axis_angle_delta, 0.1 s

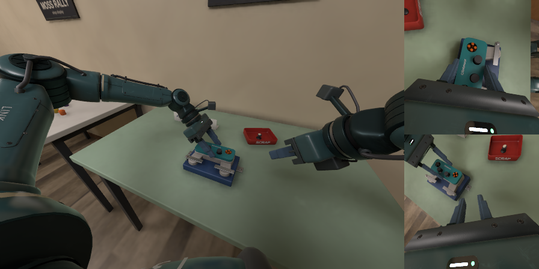R 404 -82 162, 48 40 -78, 61 -79 -2, 28. L 476 99 69, -7 -65 -76, -99 11 -1, 56. Base. Head 18 35. Camera 108 27 391, 78 25 -58, 31 -95 0

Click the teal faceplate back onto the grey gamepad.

right position: 0.3 0.0 -0.1; rotation: 0.20 0.92 0.35 0.3
left position: 0.1 0.0 -2.2; rotation: 1.00 0.08 0.03 1.8; gripper: 4.7
base: 0.0 0.0 0.0
